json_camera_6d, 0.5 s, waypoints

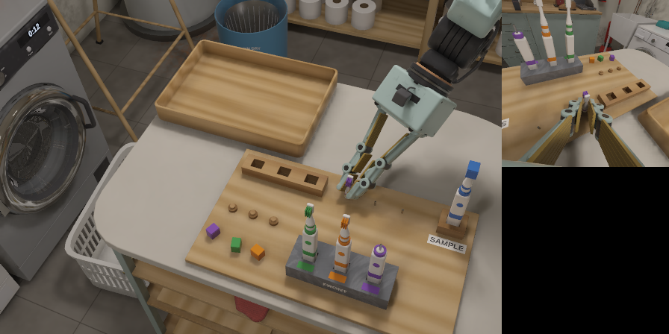R 203 36 1122, -51 79 33, -59 -60 54, 14. Camera 1839, -8 -62 -78
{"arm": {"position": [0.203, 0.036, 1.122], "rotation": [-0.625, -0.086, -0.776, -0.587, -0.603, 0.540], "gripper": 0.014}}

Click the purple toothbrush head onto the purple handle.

{"arm": {"position": [0.202, 0.020, 1.038], "rotation": [-0.627, -0.083, -0.775, -0.587, -0.603, 0.540], "gripper": 0.008}}
